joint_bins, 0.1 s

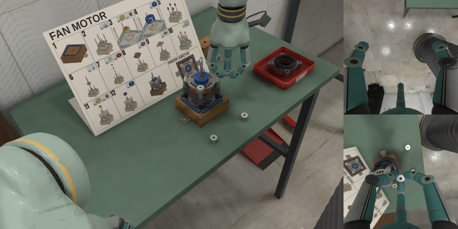R joints 109 46 -104 100 -111 106 96, 503 -258 167, 1 0 -100, -22 98 0, 14, tips 0 -15 146, 13 8 146, -13 7 146. L joints 115 43 -104 85 -111 116 -89, 539 290 231, 0 0 -100, 0 -100 0, 142, tips 0 82 147, 71 -41 147, -71 -41 147. Torso joints 341. Base. Camera 377 362 676, 29 -63 -72, -93 -35 -7

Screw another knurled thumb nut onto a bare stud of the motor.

131 123 124 107 129 132 107 0 128 128 128 128 128 128 128 128 128 128 128 128 128 128 128 128 255 128 128 128 128 128 128 128 128 128 128 128 128 128
